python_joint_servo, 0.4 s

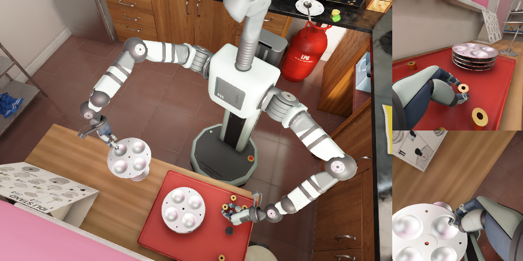R joints 127 27 24 67 36 -59 52, 587 -253 162, 1 81 -58, 3 -58 -81, 0, tips 13 34 104, 20 42 105, 5 42 104, -9 36 47. L joints 113 69 23 101 -13 -22 -40, 472 256 24, -11 -76 -64, -99 14 0, 9, tips 13 -23 105, 13 -53 105, 5 -38 53, -8 -36 47. Torso joints 674. Base. Camera 707 274 1049, -39 -30 -87, -62 78 0
right.servo_j([2.219, 0.463, 0.417, 1.167, 0.620, -1.038, 0.903])
right.gripper.move(0.000)
right.move_thumb(0.013, 0.034, 0.104)
right.move_index(0.020, 0.042, 0.105)
right.move_middle(0.005, 0.042, 0.104)
right.move_ring(-0.009, 0.036, 0.047)
left.servo_j([1.976, 1.197, 0.396, 1.767, -0.224, -0.386, -0.702])
left.gripper.move(0.009)
left.move_thumb(0.013, -0.023, 0.105)
left.move_index(0.013, -0.053, 0.105)
left.move_middle(0.005, -0.038, 0.053)
left.move_ring(-0.008, -0.036, 0.047)
torso.move(0.674)
base.move(0.000, 0.000, 0.000)

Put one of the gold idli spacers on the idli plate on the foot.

right.servo_j([2.208, 0.485, 0.427, 1.178, 0.614, -1.028, 0.908])
right.move_thumb(0.017, 0.063, 0.088)
right.move_index(0.016, 0.029, 0.098)
right.move_middle(0.004, 0.026, 0.092)
left.gripper.move(0.000)
left.move_thumb(0.014, -0.038, 0.100)
left.move_index(0.015, -0.040, 0.101)
left.move_ring(-0.008, -0.035, 0.047)
